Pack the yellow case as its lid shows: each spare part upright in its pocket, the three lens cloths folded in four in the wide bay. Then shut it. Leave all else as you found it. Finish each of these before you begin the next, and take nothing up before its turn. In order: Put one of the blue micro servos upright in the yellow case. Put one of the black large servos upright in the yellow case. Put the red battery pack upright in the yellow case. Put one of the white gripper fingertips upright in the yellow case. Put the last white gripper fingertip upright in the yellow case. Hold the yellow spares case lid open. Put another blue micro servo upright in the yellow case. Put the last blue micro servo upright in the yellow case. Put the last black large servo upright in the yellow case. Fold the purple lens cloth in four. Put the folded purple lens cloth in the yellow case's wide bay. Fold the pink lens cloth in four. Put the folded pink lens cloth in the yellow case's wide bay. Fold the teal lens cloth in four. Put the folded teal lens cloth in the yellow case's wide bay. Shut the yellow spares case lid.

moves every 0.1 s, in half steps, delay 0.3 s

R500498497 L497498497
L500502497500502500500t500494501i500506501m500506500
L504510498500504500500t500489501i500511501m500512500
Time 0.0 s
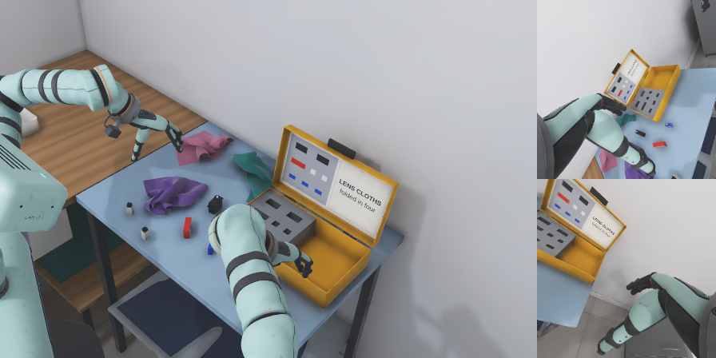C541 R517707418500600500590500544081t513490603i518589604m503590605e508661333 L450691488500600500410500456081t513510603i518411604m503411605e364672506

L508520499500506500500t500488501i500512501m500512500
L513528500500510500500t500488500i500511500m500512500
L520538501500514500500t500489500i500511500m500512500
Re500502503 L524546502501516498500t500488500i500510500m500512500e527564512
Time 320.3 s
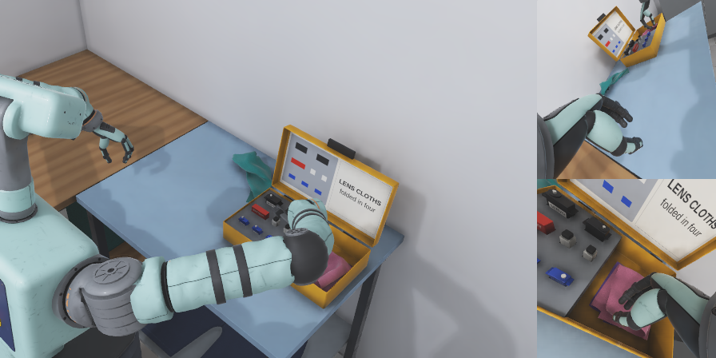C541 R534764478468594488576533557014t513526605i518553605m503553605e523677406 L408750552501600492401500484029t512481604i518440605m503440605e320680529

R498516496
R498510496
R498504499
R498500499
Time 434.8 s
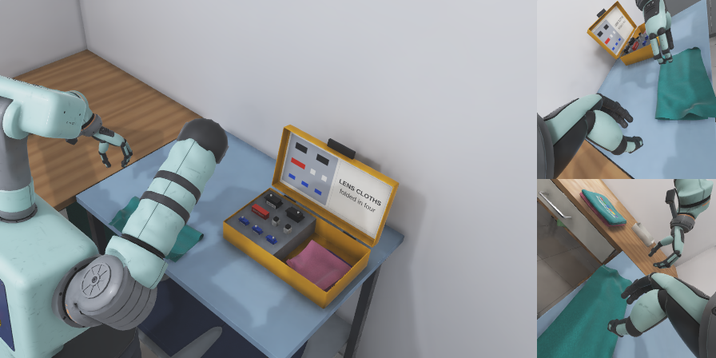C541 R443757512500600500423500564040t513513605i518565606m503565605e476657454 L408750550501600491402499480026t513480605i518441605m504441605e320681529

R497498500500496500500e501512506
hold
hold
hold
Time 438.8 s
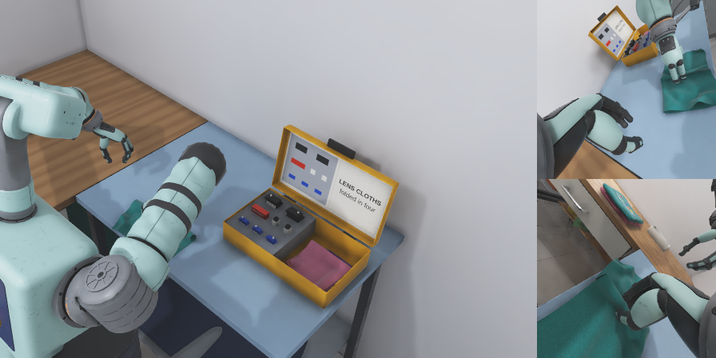C541 R438775513500600501417500555005t513532602i517548604m503551604e477675459 L408750552501600492401500483026t513480605i518441605m504441605e320680529

Rt500502500
hold
Ri500498500
Rm500499501
hold
Rt500501500i500499500
R503502497t500499500i501500500
Rt500498501i501501501
Rm500501501
R501502496t500498501i500502501
hold
Rt500504499i500498499m500499500
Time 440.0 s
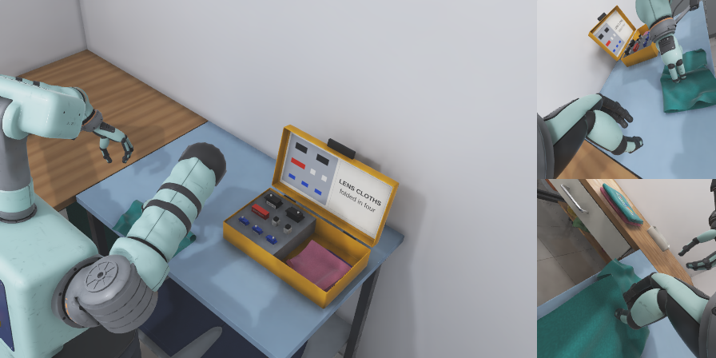C541 R438775514500600501417499556005t513531603i518547605m503549605e477675459 L408750552501600492401500483026t513480605i518441605m504441605e320680529

Rt501512496i499493497m500496498
Rt502519492i499488495m500493497
Rt502518492i499487495
Rt503518492
Rm501496499
Rt503519491i500486494
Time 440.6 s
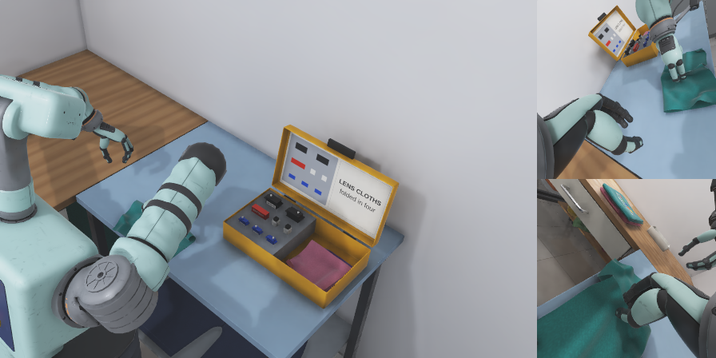C541 R438775513500600501417500555000t513534603i517547604m503546603e477675459 L408750552501600492401500483026t513480605i518441605m504441605e320680529

Rm501495498
Rm500495498
hold
hold
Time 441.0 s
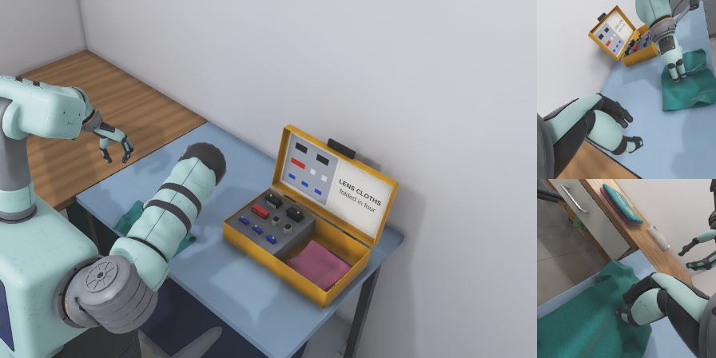C541 R438775514500600501417499556000t513535603i520544604m504545604e477675459 L408750552501600492401500483026t513480605i518441605m504441605e320680529

Rt503519492
hold
R500496497
R500494497t503519491i496488495m500494497
R501488496
R501480496t503519491m501493497
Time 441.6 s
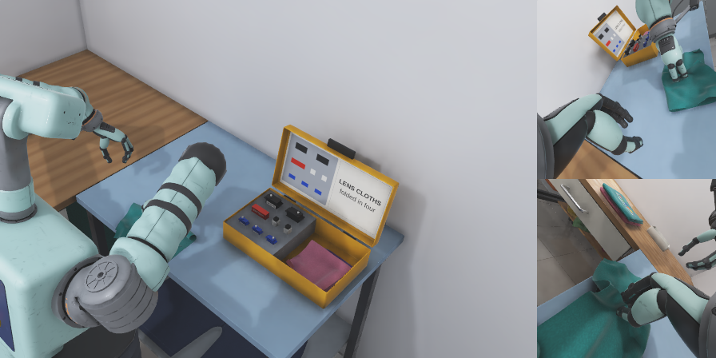C541 R438775514500600501417500556000t512535603i521544604m503545604e477675459 L408750552501600492401500483026t513480605i518441605m504441605e320680529

R500474497i496488494
R500468497498498499500
R500462497
R500458497i494490495
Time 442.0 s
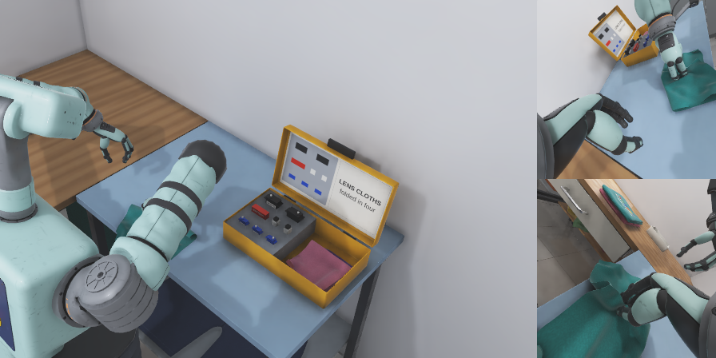C541 R438771513500600501417500555000t512536603i522543604m504545604e477672459 L408750552501600492401500483026t513480605i518441605m504441605e320680529

R503456497500502500500
R504454495t503519491
R503454497499502502500i495489495
R504454498e503472487
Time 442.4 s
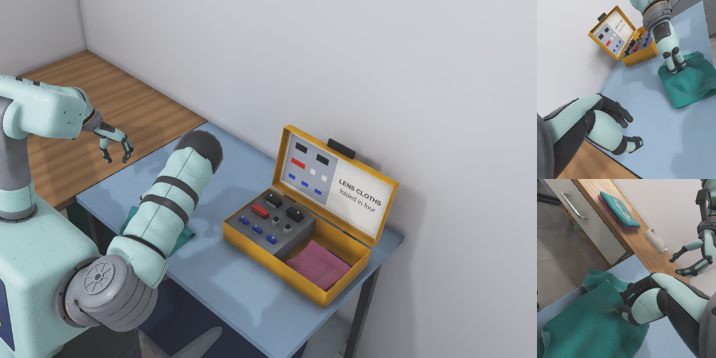C541 R439764513501600500416501555000t512536603i522542604m504546604e475664457 L408750552501600492401500483026t513480605i518441605m504441605e320680529

R504454498500502500500
R504454495500504500500i497488494
R504456495500504500500
R503462497
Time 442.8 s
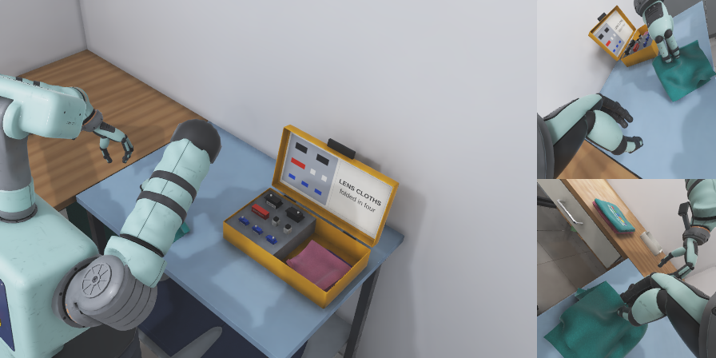C541 R439754513500600500417501556000t511536603i520543604m504546605e475656454 L408750552501600492401500483026t513480605i518441605m504441605e320680529

R504468498500502500500
R504472498
R503478497500502500500
R500482497
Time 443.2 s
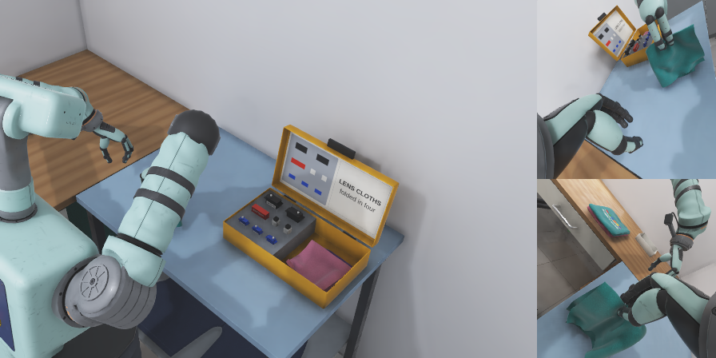C541 R440746513501600500419501558000t511536603i519543604m504546605e474650451 L408750552501600492401500483026t513480605i518441605m504441605e320680529

R500488497
hold
hold
hold
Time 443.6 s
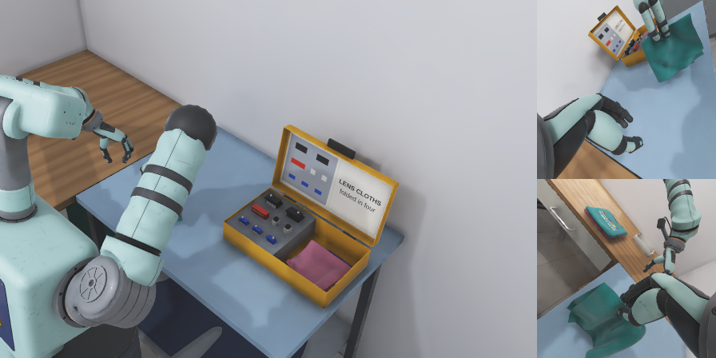C541 R440742513501600500419501559000t511536603i519543604m504546605e473647450 L408750552501600492401500483026t513480605i518441605m504441605e320680529

hold
hold
hold
hold
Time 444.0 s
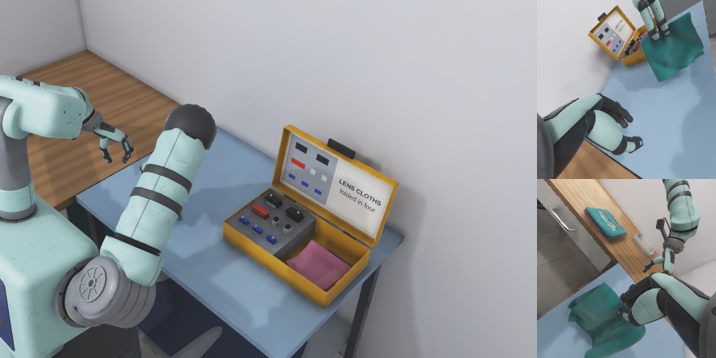C541 R440742513501600500419501559000t511536603i519543604m504546605e473647450 L408750552501600492401500483026t513480605i518441605m504441605e320680529

hold
hold
hold
hold
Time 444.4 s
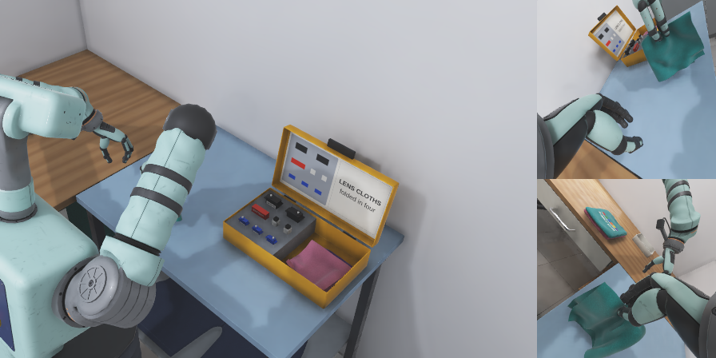C541 R440742513501600500419501559000t511536603i519543604m504546605e473647450 L408750552501600492401500483026t513480605i518441605m504441605e320680529

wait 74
R505496494500504500500
R509494489500506500500
R514492486500510500500
R518490484500514500500
R522490479500516500500
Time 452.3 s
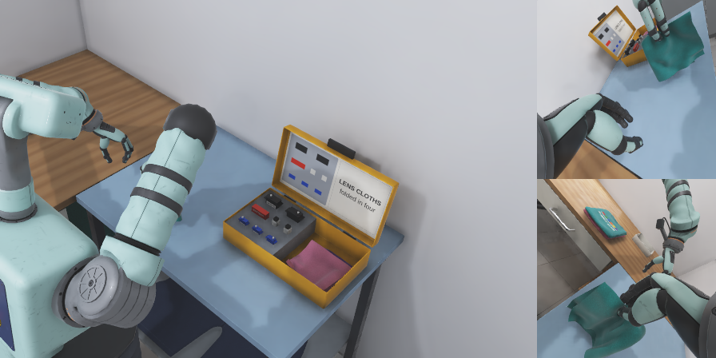C541 R441741513501600500420501561000t511536603i519543604m504546605e474647449 L408750552501600492401500483026t513480605i518441605m504441605e320680529

R527490476500520500500
R534488471500524500500
R537486468500528500500m500492496
R538486466500528500500
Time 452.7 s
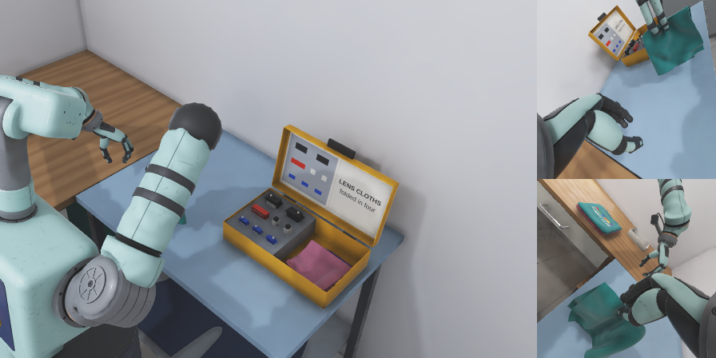C541 R446740510501600500428501569000t511536603i519543604m504546605e478643445 L408750552501600492401500483026t513480605i518441605m504441605e320680529

R539488468500528500500
R541490466500528500500
R542490465500528500500
R543492463500528500500
